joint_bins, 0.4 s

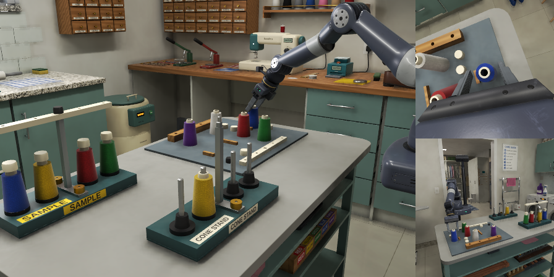R joints 19 65 51 17 32 -28, 761 -198 898, 56 -2 -83, -4 -100 0, 61. Torso joints 522. Base. Camera -32 1207 1274, 56 -77 -31, -81 -59 -1

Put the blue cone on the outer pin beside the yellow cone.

128 133 128 131 123 125 142 128 128 128 128
